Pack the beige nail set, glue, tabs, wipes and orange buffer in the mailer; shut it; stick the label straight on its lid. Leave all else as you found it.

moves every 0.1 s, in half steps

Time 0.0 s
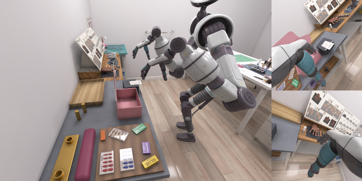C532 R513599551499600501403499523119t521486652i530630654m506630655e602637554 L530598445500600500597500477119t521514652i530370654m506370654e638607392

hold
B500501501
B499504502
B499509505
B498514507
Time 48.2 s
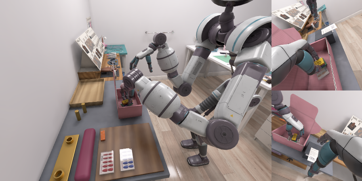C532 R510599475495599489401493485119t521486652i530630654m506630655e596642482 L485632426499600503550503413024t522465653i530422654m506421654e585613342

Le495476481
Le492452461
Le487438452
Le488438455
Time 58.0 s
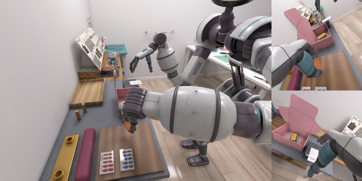C532 R510598475495599489401493485119t521486652i530630654m506630655e596642482 L491620363498600502546503411055t522482653i530406654m505407654e605552301

L508480585501496498500
L493486599
L484486605
L484486605500498500500e445502527
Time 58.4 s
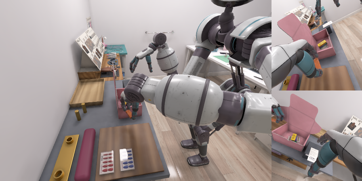C532 R510599475495599489401493485119t521486652i530630654m506630655e596642482 L491617382499600502547503412055t522482653i530406654m505407654e598553304

L487484607e444498529
L486484605e442500532
L486490605502498501500e443504534
L486492603
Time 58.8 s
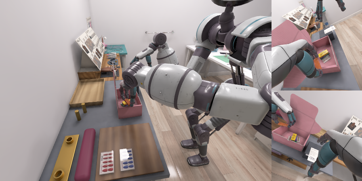C532 R510599475495599489401493485119t521486652i530630654m506630655e596642482 L487614405498600503549503413055t522482653i530406654m505407654e586553310

L490498596500498500500
L494504588500498500500
L497506567
L497506544e476500519
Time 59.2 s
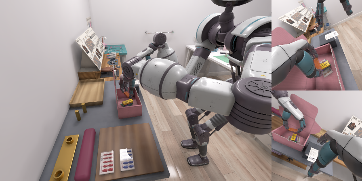C532 R510599475495599489401493485119t521486652i530630654m506630655e596642482 L485614423499600502550503413055t522482653i530406654m505407654e575555318

L499504521
hold
hold
hold
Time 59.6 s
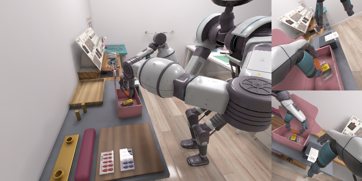C532 R510599475495599489401493485119t521486652i530630654m506630655e596642482 L485615425498600503550503413055t522482653i530406654m505407654e574554319

L498512501
L498526501
L498542499
L498550499500498500500
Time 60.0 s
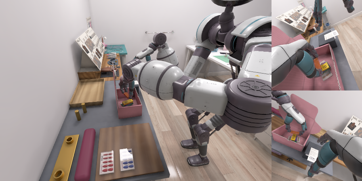C532 R510599475495599489401493485119t521486652i530630654m506630655e596642482 L485619425498600503550503413055t522482653i530406654m505407654e574556319

L498548501
L498536501
L500522500
L500510500
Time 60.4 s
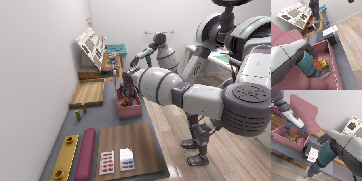C532 R510599475495599489401493485119t521486652i530630654m506630655e596642482 L484627425499600503551503414055t522482653i530406654m505407654e574560320

L500504500
L500502500498500501500
hold
hold
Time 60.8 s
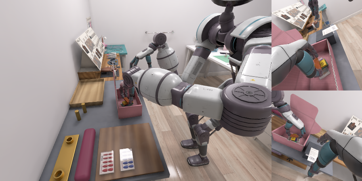C532 R510599475495599489401493485119t521486652i530630654m506630655e596642482 L484628425498600502551502414055t522482653i530406654m505407654e573560320

Lt500492499i500504499m501503499
L499502498t500497500i500501500m500501500
L501500498t500501500i500499500m500499500
L501498498
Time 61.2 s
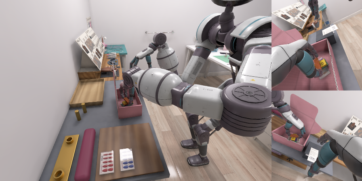C532 R510599475495599489401493485119t521486652i530630654m506630655e596642482 L484628425498600502551502414057t522483653i530406655m506406654e574560320

L502492499t500501500i500499500m500499500
L500488500t500501500i500499500m500499500e499488498
L500476500t500503500i500497500m500497500
L500466500t500506500i500493500m500492500
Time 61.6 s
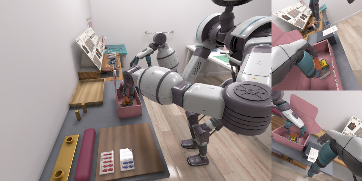C532 R510599475495599489401493485119t521486652i530630654m506630655e596642482 L485625425498600502551503414060t521484653i530404654m505404654e574558320

L500468500t500508500i500490500m500490500
L500474500t500505500
L500486500t500501500
hold
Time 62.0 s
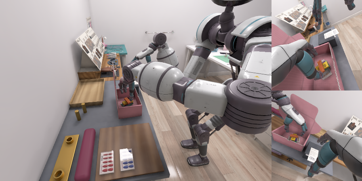C532 R510599475495599489401493485119t521486652i530630654m506630655e596642482 L485620425498600502551503414076t521491653i530394655m505394654e574556319

L500500500
hold
Rt500501501i500499501m500498500 L500498500t500498500i500502500m500502500
Rt500505501i500495501m500495500 L500484500500498500500t500494500i500505500m500505500
Rt500508501i500492501m500492500 L502466499499496498500i500505500
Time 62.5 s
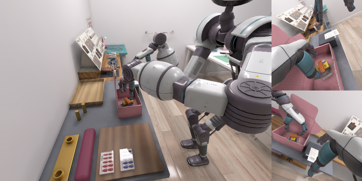C532 R510599475495599489401493485116t521489652i530624655m506627654e596642482 L485618425498600502551503414069t521487653i530397655m505397655e574556319

Rt500511501i500491500m500490500 L504438501499488498500t500495500i500505500m500505500e500466494
Rt500512501i500495499m500489500 L505416503497478497500t500496500i500505500m500505500
Ri500497498m500489500 L507396504497470495500t500496500i500505500m500505500
Ri500496499m500489500 L507392504496464493500i500505500m500505500
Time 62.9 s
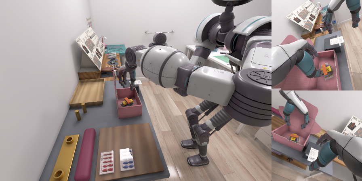C532 R510599475495599489401493485091t522503655i530615655m506613654e596642482 L486600425501600501565500424058t522482653i530403655m506403655e574548318

Rt500501498i500493499m500489500 L503390505496462493500t500496500i500505500m500505500e489444505
Rt500505499i500491500m500489500 L500390506497462495500t500496500i500505500m500505500e484440510
Rt500508500i500490500m500489500 L491392506496462493500t500496500i500505500m500505500e479440516
Rt500510500i500490500m500489500 L483396505496462493500t500496500i500505500m500505500e472442526
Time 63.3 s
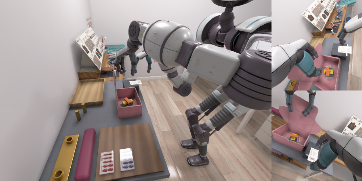C532 R510599475495599489401493485072t522509653i530604655m506599655e596642482 L485577426506600500584495445048t522477653i530410655m506410655e571537320

Rt500511500i500489500m500494500 L474404503494464493500t500496500i500505500m500505500
Rt500510500i500489500m500495500 L467422500494464493500t500496500i500505500m500505500
Rt500510500i500495500m500496500 L461446494495462495500t500495500i500505500m500505500
Rt500508500i500495500 L455466487497462495500t500495500i500505500m500505500
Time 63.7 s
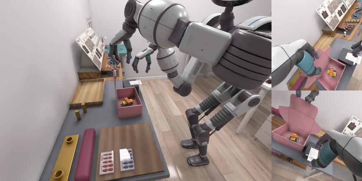C532 R510599475495599489401493485051t522521654i530593655m506592654e596642482 L479562426511599500595490470036t522472653i530416655m506416655e565527326

Rt500506499i500494499m500497499 L452478484497462495500t500495500i500505500m500505500
Rt500499500i500499500m500499500 L452484484494464493500t500495500i500505500m500505500e472472534
Rt500501500i501500500 L451492486495464495500t499495500i500505500m500505500e474474534
Rt500508499i500496500m500498500 L452500490495468495500t499495500i500505500m500505500
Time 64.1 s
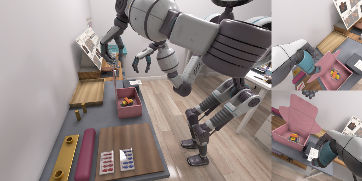C532 R510599475495599489401493485047t522523653i530591655m506590654e596643482 L470559423515599501599485493025t522467653i530422655m506422655e559522333

Rt500501500i500501500m500501500 L459506494497476497500t500495500i500505500m500505500
Rt500499500i500501500m500501500 L471510499498484499500t500495500i500505500m500505500
L485508500498492501500t500495500i500505500m500505500
Rt500499500 Lt500495500i500505500m500505500
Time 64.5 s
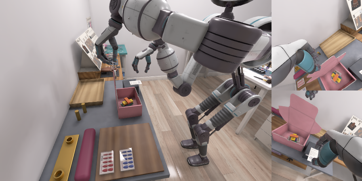C532 R510599475495599489401493485045t521525653i530590655m506591654e596642482 L464561422517598502598483507012t521460653i530428655m506429655e555521337

Lt500495500i500506500m500505500
Lt500494500i500506500m500506500
Lt500494500i500505500
Lt500494500
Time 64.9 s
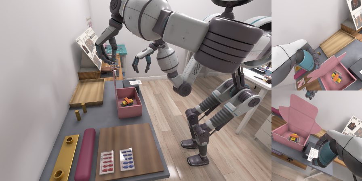C532 R510599475495599489401493485045t521525653i530590655m506591654e596642482 L464561422517599501598483507000t522454654i530435655m506435655e555521337

R498498499 Lt500494500
R495494495501502502500e498500509 Lt500497499i500502499m500501499
R492488492502502506500e494500518 Lt500495498i500504498m500502499
R486482487501504510500e488502526 Lt500497499i500503499
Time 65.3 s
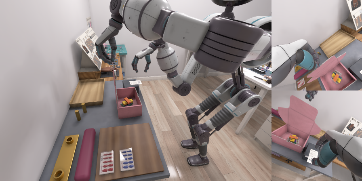C532 R509597474492599490401491486045t521525653i530590655m506591654e595642484 L464560422517599501598483506000t521450653i530436655m506437654e555521337

R481476482501504512500e482502534 Lt500496499
R477470475500504515500e476500541
R476466471498506517500e473496548
R476466465498506517500e472498557
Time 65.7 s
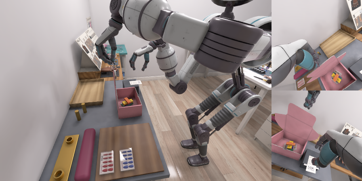C532 R504591468482598490402481490045t521525653i530590655m506591654e590642492 L464561422517599501598483506000t521450653i530435655m506437654e555521337

R477464459497504519500e467496564
R479468452495502522500e467494571
R482474449495502522500e466492577
R485478444493500522500e465486581
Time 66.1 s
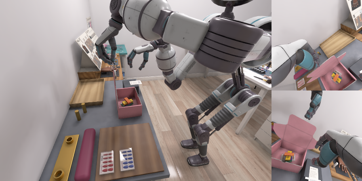C532 R499584458467594489406466493045t521525653i530590655m506591654e582641506 L464561422517599501598483506000t521450653i530435655m506437654e555521337

R489486443493498520500e467484587
R493498442492498519500e468480591
R496508445490496517500e468476593
R501522448489494513500e473474594
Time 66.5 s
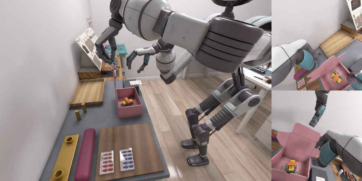C532 R497584446455588484411454494045t521525653i530590655m506591654e575636524 L464561422517599501598483506000t521450653i530435655m506437654e555521337

R504532453488494511500e475470595
R506540459490492509500e477466595
R508552469489492505500e483464591
R510558477490492501500e486462588
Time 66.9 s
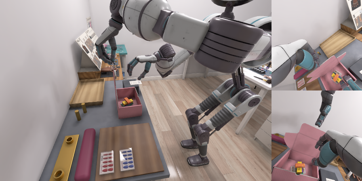C532 R498591439451585478414449493045t521525653i530590655m506591654e569629543 L464561422517599502598483506000t521450653i530435655m506437654e555521337

R511562487489492499500e489460584
R511564495491494496500e492460579
R511564501492496494500e494462572
R510560506492496494500e496464565
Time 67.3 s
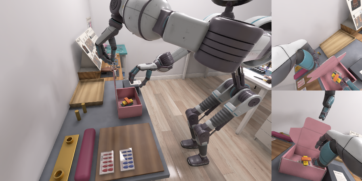C532 R501606437454584471413450493045t521525653i530590655m506591654e567621558 L464560422517599502598483506000t521450653i530435655m506437654e555521337

R509556510494496493500e499468558
R509550512494498493500e501472549
R507542513494498493500e502476539
R507534511e500480531
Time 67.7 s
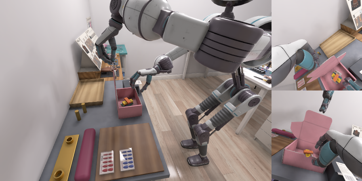C532 R503615439457584467412453494045t521525653i530590655m506591654e567615569 L464561422517599502598483506000t521450653i530435655m506437654e555521337

R504522509499500496500e499486521
R502512506499500496500e501492510
R501504502e501496504
Re499498502
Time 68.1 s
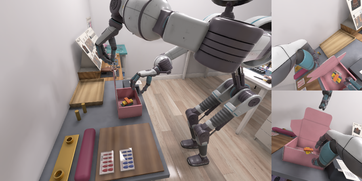C532 R503618440459585466411455494045t521525653i530590655m506591654e567614572 L464561422517599502598483506000t521450653i530435655m506437654e555521337

hold
hold
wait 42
R500510500 L500506500
R502520501 L500512500500498500500
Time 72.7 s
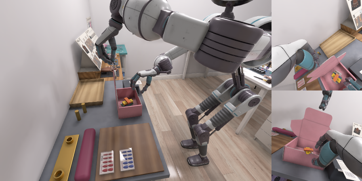C532 R503619440459585466411455494045t521525653i530590655m506591654e567614572 L464561422517599502598483506000t521450653i530435655m506437654e555521337

R502534501 L500518500
R502542501 L502520501
R507538502e517510508 L511518503499500504500
R509526502 L520514505498500509500
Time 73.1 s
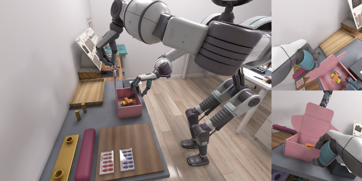C532 R504626440460585466411455494045t521525653i530590655m506591654e571616573 L465565422516599501598484507000t521450653i530435655m506437654e556523336

R509514502 L528508505499500513500
R507508502 L535508505500500515500i499504499m500502500
R504502501 L538508504499500519500t501495498i499507498m500503500
L541512508499500521500e527500470
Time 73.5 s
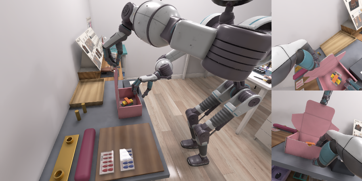C532 R506628441459585466411455494045t521525653i530590655m506591654e572617573 L471566424505600500600495508000t521450653i530436655m506438654e560525331

L543516507498500523500e526504473
L545520507498500523500e525516471
Re501500502 L547530506499500527500e525524471
L547538506499500529500e526528473
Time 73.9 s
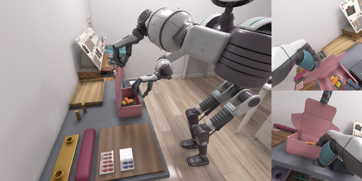C532 R506629441460585466411455494045t521525653i530591655m506591654e572618573 L479568426486599499599514508000t521452653i530437655m506440654e566527325

L545548505497500530500e523532476
R498508501500500500500 L540558504497500530500e518540481
L532560504499500529500
L526558504499500527500
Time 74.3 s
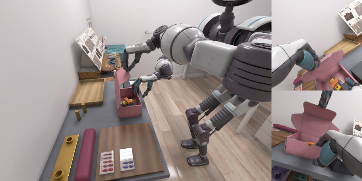C532 R506628441459585466411455494045t521525653i530591655m506591654e572617573 L487576427465593498593535507000t522451653i530439654m505439654e570533321

L517558502498500523500
L506558500499500521500e505542495
L495560497500500516500e502538501
L489558497499500513500t501495499i500501499m500498500
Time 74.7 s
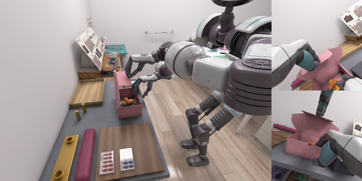C532 R506628441459585466411455494045t521525653i530591655m506591654e572617573 L489587427451587497587549507000t521451653i530438655m506440654e571542320

L487546497t501494499
L489536497499500504500t501493498i500503498m500498500
Lt502491498i500506498m501500500
L496510499t502492497
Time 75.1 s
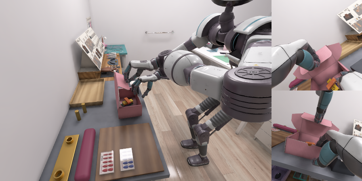C532 R505629441459585466411455494045t521525653i530591655m506591654e572617573 L487594427448585496585553506000t521449653i530436655m506438653e571547320

hold
R500500500 Lt501494498i499505498
Lt502492497i499506497
R500498500t500498500i500502500m500502500 L500500500t502493498i499505498
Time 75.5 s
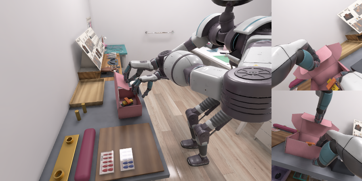C532 R506628441459585466411455494045t521525653i530591655m506591654e572617573 L487594426447585496585553506000t521449653i530436655m506438653e571547320

R500490500t500494500i500505500m500505500 L500490500t501505501i500493501m499489502
R500478500t500491500i500509500m500509500 L498478501t500529503i501468503m499470504
R500462508503500503500t500489500i500510500m500510500 L498460501t501543501i501454501m499458502e499476498
R501450518504498509500t500489500i500511500m500511500 L498448499t500539500i500468499m500465500e501466496
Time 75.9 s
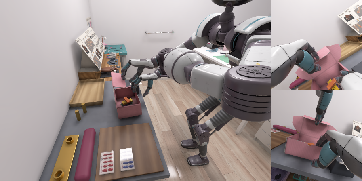C532 R506624441458585467411454494062t521517653i530599655m506600654e571616573 L487589426447585496585553506044t521473655i531407658m505411657e571545320

R502446539507498519500t500489500i500511500m500511500e497468538 L497446488501500502500t500523498i499481497m501478497e510470489
R500452556510498524500t500490500i500510500m500509500 L493458475501498504500m501486498
R490454565511496528500i500506500 L487482452502498506500i500495499m500494499
R478458566511496526500 L479506429502498506500m500498500e559506456
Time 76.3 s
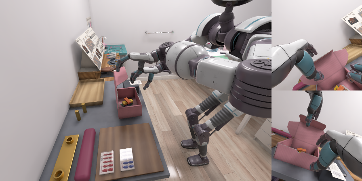C532 R504613452446579471420441489086t521505653i530612655m506611654e573609584 L485581421445584496583555507088t521496653i530389655m506386654e575541316

R455458557506498517500t500499500m500501500 L474522410502498506500e572510450
R434454546 L472524400504498507500m500501500e581510448
R415454539499500498500 L472528394504498507500e581510454
R404452535498502492500e469444516 L472524394502500508500e580506456
